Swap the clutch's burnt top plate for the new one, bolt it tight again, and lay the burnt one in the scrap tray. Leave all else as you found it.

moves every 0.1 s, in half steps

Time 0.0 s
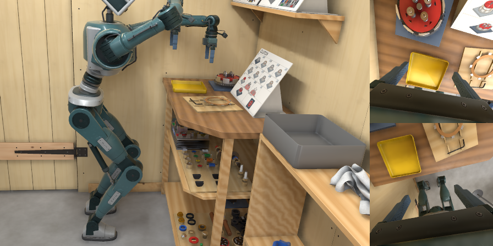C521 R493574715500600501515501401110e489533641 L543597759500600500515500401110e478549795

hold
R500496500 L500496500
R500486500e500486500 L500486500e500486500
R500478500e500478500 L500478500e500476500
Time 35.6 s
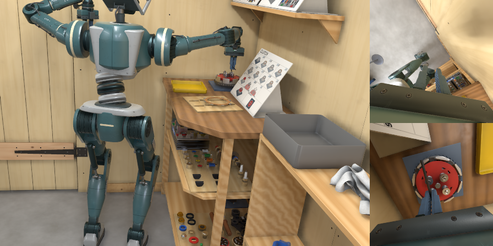C521 R582612782500600500402500480004e558556712 L373573760500600500566500575020e309547734

R510504507500400500500
R508504507500402500500
R507502510500402500500e494496516
R505502511500402500500
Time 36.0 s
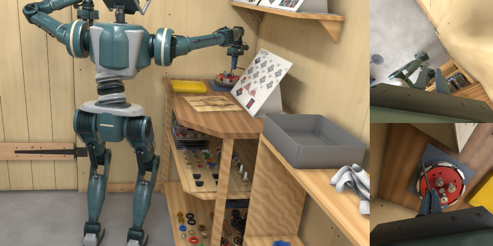C521 R585612784500600500439500421004e558557714 L373573760500600500566500575020e309547734

R503504512499404498500
R501502511499420498500
R498504510498440501500
R497504508499466503500
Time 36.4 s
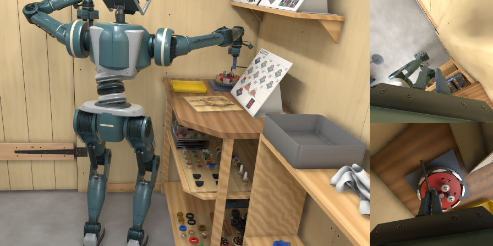C521 R585612785501600500487500401004e557557717 L373573760500600500566500575020e309547734

R497504503
hold
hold
R496500500500512500500
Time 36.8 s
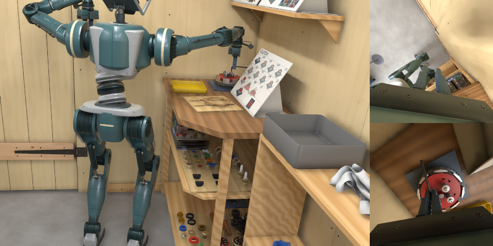C521 R585612786500600500489500401004e556557717 L373573760500600500566500575020e309547734

R496496500500520500500
R496484500501516502500
R495472498501514502500
R489474496503538501500
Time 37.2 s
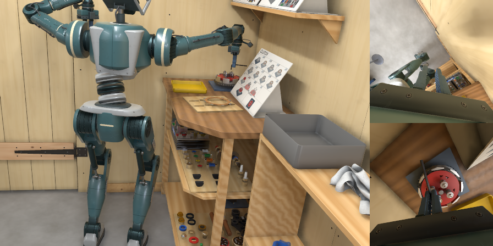C521 R584608785500600500475500403004e556556716 L373573760500600500566500575020e309547734

R487486491500566500500
R485494487500586500500
R483498486500594500500e507494477
R480500485501598502500e508496474
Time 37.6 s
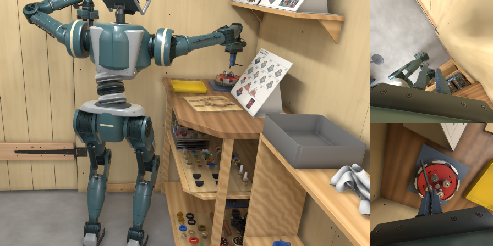C521 R581607783500600500422500437004e558555712 L373573760500600500566500575020e309547734

R480500485501598502500e508496479
R480500485500598500500
R480500485500598500500
R480500485500598500500
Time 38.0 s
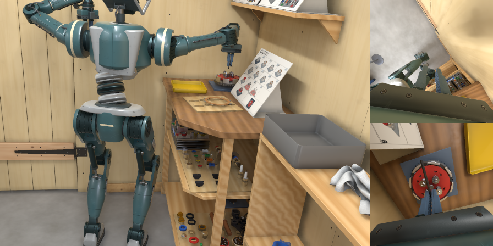C521 R577607779500600500400500504004e560555708 L373573760500600500566500575020e309547734

R483500486501598502500
R481500487501596502500
R480500485500596500500
R480500485500598500500e504498480
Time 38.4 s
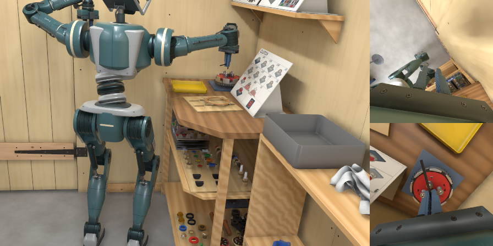C521 R572607777500600500427500568004e561556704 L373573760500600500566500575020e309547734

R483502486500594500500e503496483
R484500490501578502500
R488500492501560502500
R493500494500534500500
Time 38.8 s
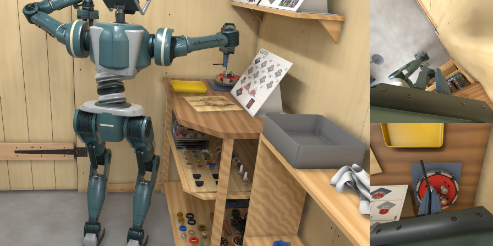C521 R569607774500600500471500596004e562556701 L373573760500600500566500575020e309547734

hold
hold
hold
R501510502500514500500
R500520504500528500500
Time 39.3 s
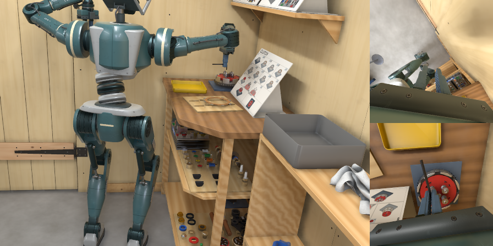C521 R569608774500600500477500597004e562556700 L373573760500600500566500575020e309547734

R500522504500526500500
R501516502500516500500
R500512500
R500510500
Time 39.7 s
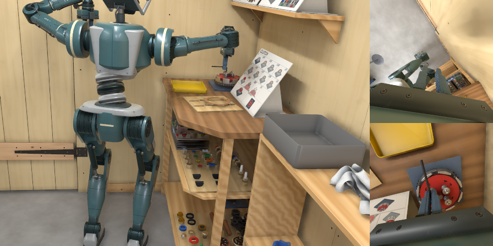C521 R569611775500600500490500599004e562557701 L373573760500600500566500575020e309547734

R500508500
hold
hold
R501504497499474503500
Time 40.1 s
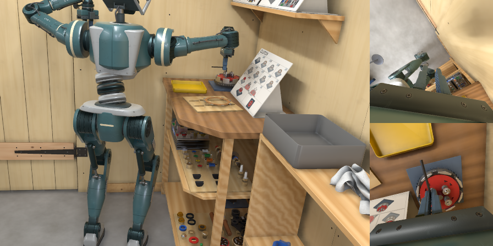C521 R570612775501600500488500599004e562557701 L373573760500600500566500575020e309547734

R502504495499448503500
R503504492500424500500
R504504489500408500500e503504492
R507504490500400500500e502500490
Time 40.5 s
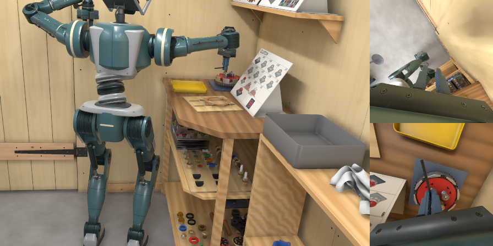C521 R570612773500600500437500578004e563558699 L373573760500600500566500575020e309547734

R507504492500400500500e502502495
R508504494500398500500e502504495
R511504495499398498500e501500497
R510504498499398498500e501502502
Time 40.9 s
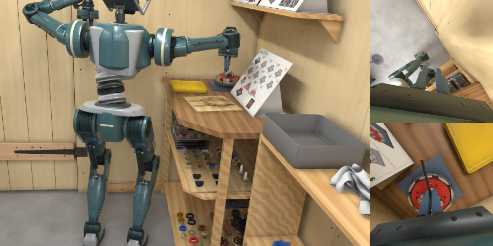C521 R572612772500600500401500517004e563558698 L373573760500600500566500575020e309547734

R512504501498398501500e499502503
R511504504498398501500
R511504504500398500500
R510504507500398500500
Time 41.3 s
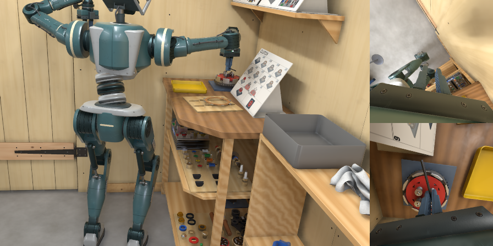C521 R575611772500600500415500447004e563559699 L373573760500600500566500575020e309547734

R509504509500400500500
R505502511499400498500
R505502511499402498500e497494512
R502502510500418500500e497492508
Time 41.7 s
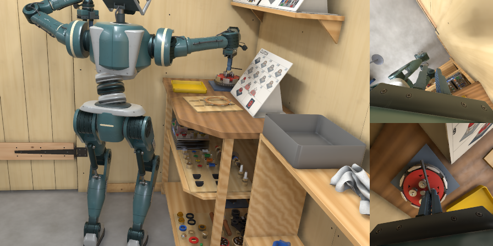C521 R576611774500600500468500405004e562559701 L373573760500600500566500575020e309547734

R500502509500438500500
R500502504500464500500
hold
hold
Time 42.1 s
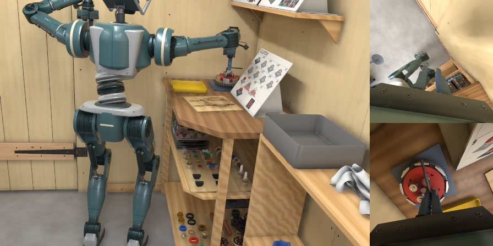C521 R577611775500600500489500401004e562558702 L373573760500600500566500575020e309547734

hold
E507500
E529500
E562500
E596500
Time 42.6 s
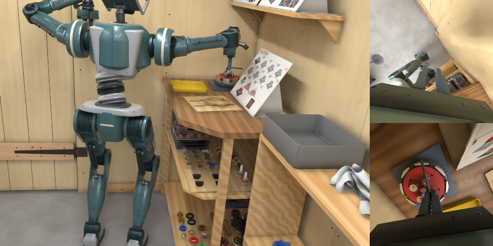C521 R577611775500600500489500401004e562558702 L373573760500600500566500575020e309547734

E623500
E639500
E640500
E627500
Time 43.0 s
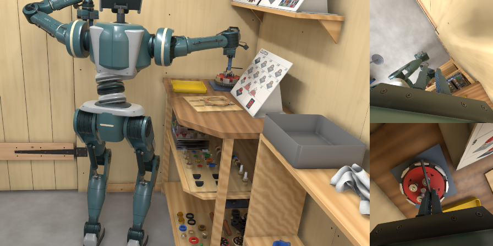C521 R577611775500600500489500401004e562558702 L373573760500600500566500575020e309547734

E600500
E564500
hold
hold
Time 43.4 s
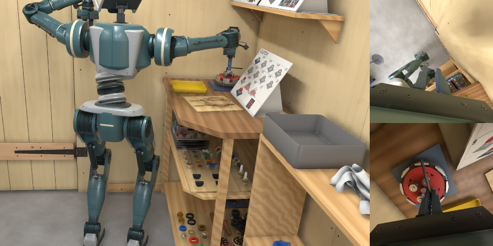C521 R577611775500600500489500401004e562558702 L373573760500600500566500575020e309547734

hold
hold
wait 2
R498500499500512500500
R498496499500520500500
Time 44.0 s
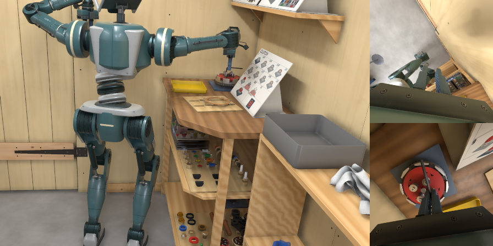C521 R577611775501600500486500401004e562558702 L373573760500600500566500575020e309547734

R498484499500516500500
R494472498
R476468493500498500500
R456472487500494500500
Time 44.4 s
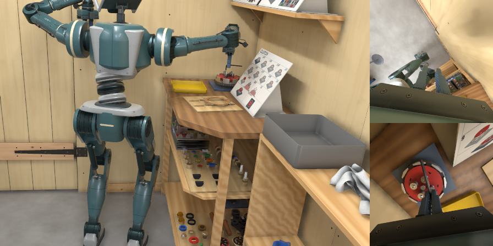C521 R574607774501600500480500402004e562557701 L373573760500600500566500575020e309547734

R432474479499490502500
R411476475499488502500
R396478472499486502500
R390476471499486502500
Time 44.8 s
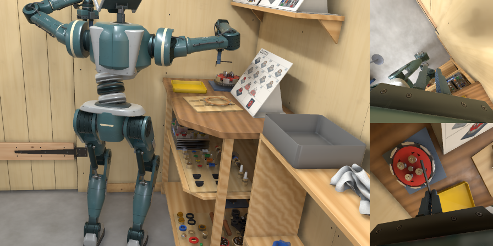C521 R560602770501600500487500401004e563558696 L373573760500600500566500575020e309547734

R396478469499486502500e499490494
R403478472499488502500e497486501
R419482478499490502500e496484507
R436486481499492502500
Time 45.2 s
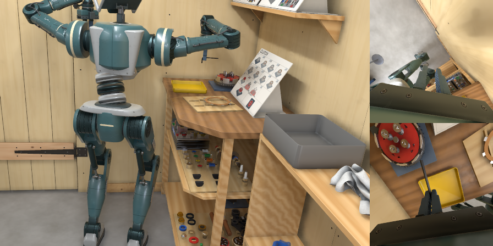C521 R537597764501600500497500400004e563556696 L373573760500600500566500575020e309547734

R456490487499494502500
R469494492499496502500
R483496496
R496500499500498500500
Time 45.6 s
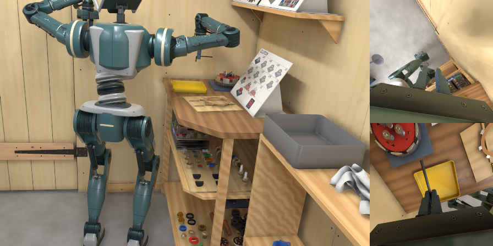C521 R529595762500600500501500400004e562554697 L373573760500600500566500575020e309547734

R500500500
hold
B499500499
B498500494
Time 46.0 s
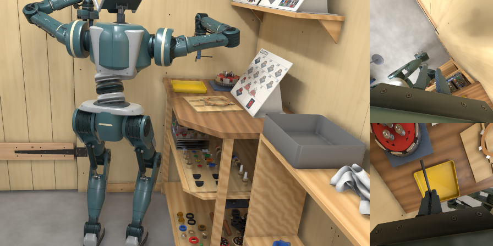C521 R529595762500600500501500400004e562554697 L373573760500600500566500575020e309547734

B496499485
B493499474
B490499464
B487499454
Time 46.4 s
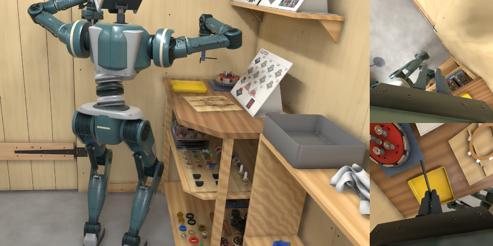C521 R536595750500600500493500400004e563554685 L380573761500600500572500569020e314547740

B485499445
B483499437
B481499431
B479499426
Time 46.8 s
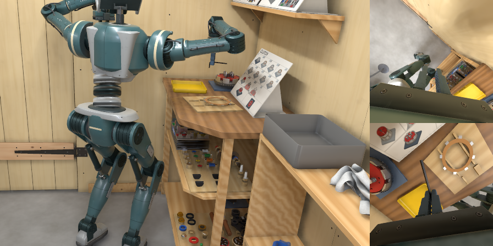C521 R547595720500600500474500404004e562554653 L397573761500600500584500554020e326547752

B478499422
B478498419
B478498419
B478499420
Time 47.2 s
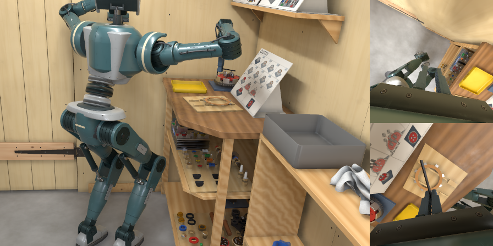C521 R553595681500600500451500413004e551554613 L417573757500600500595500532020e346547765

B479499423
B480499427
B481499432
B483499438
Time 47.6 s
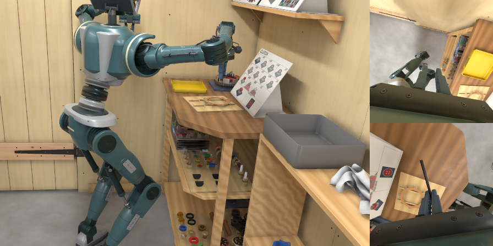C521 R550595646500600500434500425004e533554579 L433573750500600500599500512020e366547773

B486499446
B488499455
B490499465
B493499476
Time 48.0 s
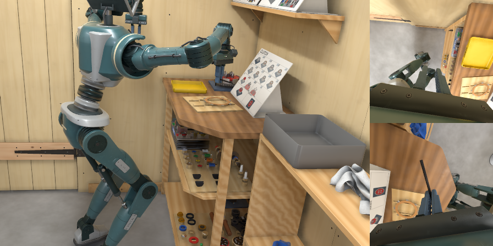C521 R545595627500600500425500434004e518554560 L441573744500600500600500499020e379547775

B497500487
B500500493
B501500491
B502501482
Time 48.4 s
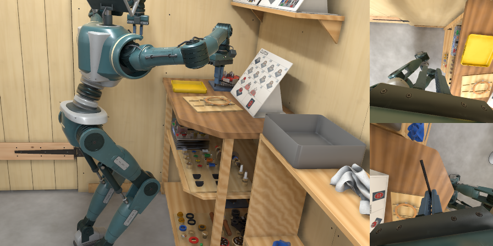C521 R544595624500600500424500436004e515554557 L443573743500600500600500497020e383547776

B504502470
B506502459
B507502450
B508502442
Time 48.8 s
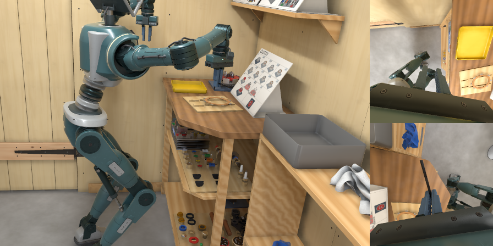C521 R542595611500600500417500445004e505554548 L456573741500600500599500485020e399547781

B509503435
B509503430
B510504425
B511504421
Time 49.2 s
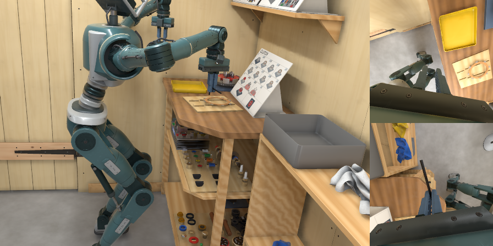C521 R533595586500600500406500466004e486554535 L479573733500600500593500463020e429547784

B511504419
B511503419
B511503421
B511503424
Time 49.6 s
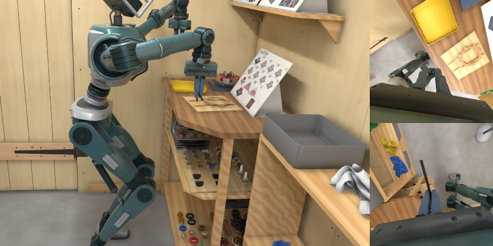C521 R518595563500600500401500489004e460554525 L501573719500600500581500442020e465547781

B510503427
B509503433
B508503440
B507503448
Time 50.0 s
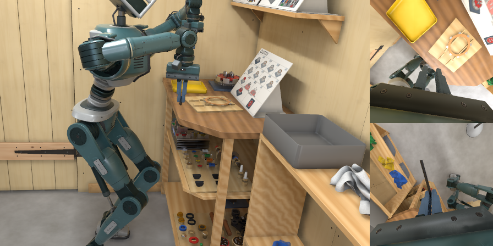C521 R503595548500600500400500508004e437554522 L516573704500600500568500427020e494547771

B506502456
B505501466
B503501477
B501501488
